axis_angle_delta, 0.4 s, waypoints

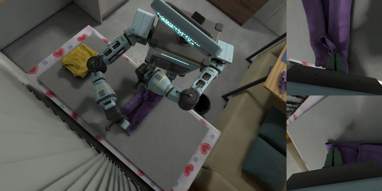R 578 -111 39, 19 53 -83, -27 -78 -56, 3. L 283 -82 67, 15 33 -93, -58 -73 -36, 3. Base. Camera 676 -140 1086, -32 5 -95, -32 93 16

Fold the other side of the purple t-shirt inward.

right position: 0.0 0.0 0.0; rotation: 0.91 -0.35 0.22 0.1; gripper: 0.0
left position: -0.2 -0.5 -0.1; rotation: -0.14 -0.08 -0.99 12.9; gripper: 0.0
base: 0.0 0.0 0.0
